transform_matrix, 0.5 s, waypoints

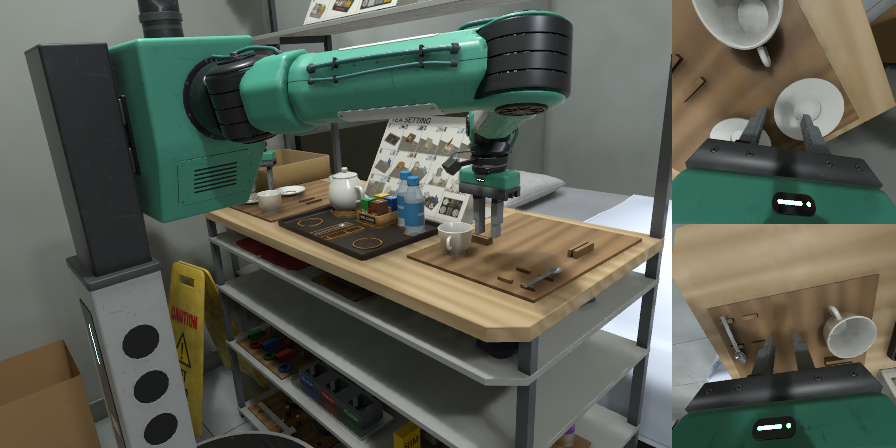R 494 -393 93, -1 0 -100, 5 100 0, 27. L 489 496 61, -1 0 -100, -67 74 0, 52. Base. Camera -306 -942 427, 58 76 -30, 78 -63 -8
right matrix: -0.999 0.051 -0.005 0.494 0.051 0.999 0.003 -0.393 0.005 0.003 -1.000 0.093; gripper: 0.027
left matrix: -0.745 -0.668 -0.005 0.489 -0.668 0.745 0.002 0.496 0.003 0.005 -1.000 0.061; gripper: 0.052
base: 0.000 0.000 0.000

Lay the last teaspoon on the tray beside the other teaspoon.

right matrix: -0.999 0.044 0.002 0.506 0.044 0.999 -0.005 -0.507 -0.002 -0.005 -1.000 0.063
left matrix: -0.745 -0.668 -0.005 0.489 -0.668 0.745 0.001 0.496 0.003 0.004 -1.000 0.061
